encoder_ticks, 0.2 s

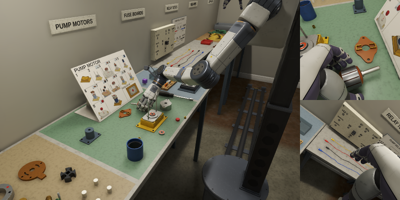R joints -47 65 93 129 93 -98 14, 305 -469 494, 0 0 -100, 100 0 0, 96, tips 15 -12 123, 21 106 124, 4 106 125, -13 107 122, -28 104 102. L joints 27 30 -50 76 -3 -90 152, 560 357 27, 46 12 -88, 24 -97 0, 66, tips 15 -6 124, 21 -87 126, 4 -88 125, -12 -88 122, -27 -90 109. Torso joints 898. Camera 5 1210 608, 44 -76 -48, -86 -51 0
1514,2791,3102,3512,3108,933,2208,96,15,-12,123,21,106,124,4,106,125,-13,107,122,-28,104,102,2353,2392,1478,2909,2016,1026,3773,66,15,-6,124,21,-87,126,4,-88,125,-12,-88,122,-27,-90,109,898

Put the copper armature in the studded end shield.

1514,2791,3102,3511,3108,933,2209,96,15,-12,123,21,106,124,4,106,125,-13,107,122,-28,104,102,2353,2392,1478,2909,2017,1026,3772,54,15,-16,124,21,-79,126,4,-79,125,-12,-79,122,-27,-81,109,898
